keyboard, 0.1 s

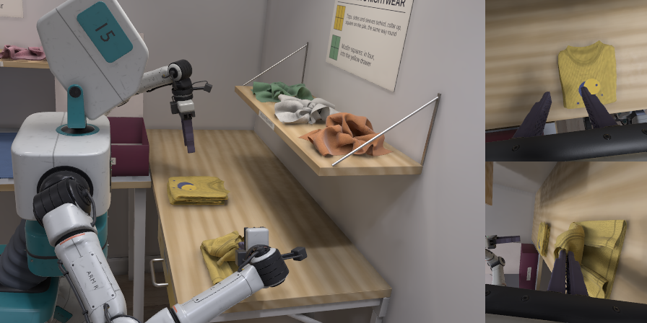R 62 628 1023, -16 40 90, 10 92 -39, 3. L -131 547 1517, 16 99 4, 26 0 -97, 60. Base. Camera 1504, 3 36 93, 100 -9 0

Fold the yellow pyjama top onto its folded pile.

R> a1 r4 w8 k3 l1
